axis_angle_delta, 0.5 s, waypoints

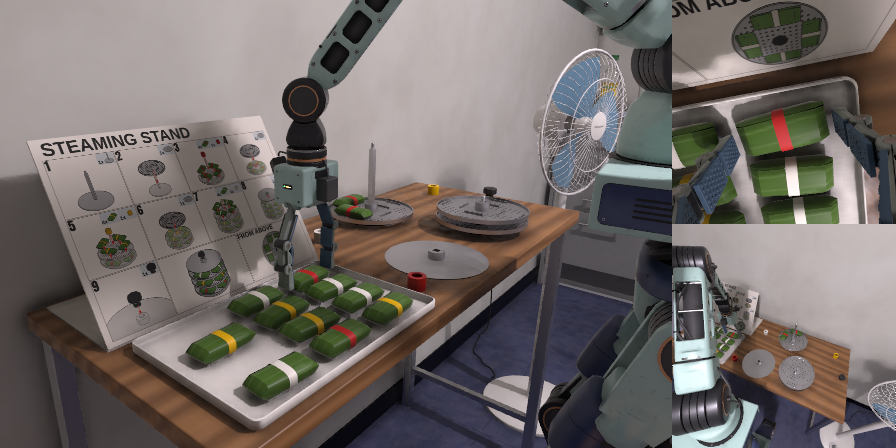R 499 271 34, 0 0 -100, -2 -100 0, 99. Base. Camera 11 917 379, 53 -79 -31, -83 -56 1

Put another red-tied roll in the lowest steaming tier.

position: 0.0 0.0 -0.8
